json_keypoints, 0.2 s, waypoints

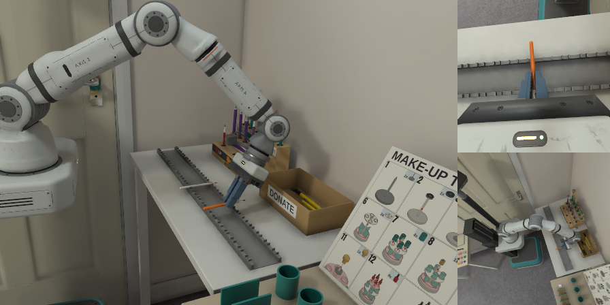R 551 -197 50, -51 -8 -85, -13 99 -1, 6. Camera 259 -1057 522, 29 89 -35, 95 -30 4
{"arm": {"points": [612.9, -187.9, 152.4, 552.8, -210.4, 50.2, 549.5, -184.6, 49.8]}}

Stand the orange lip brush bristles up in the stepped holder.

{"arm": {"points": [604.3, -161.3, 189.4, 557.0, -183.0, 80.7, 554.0, -163.3, 80.0]}}
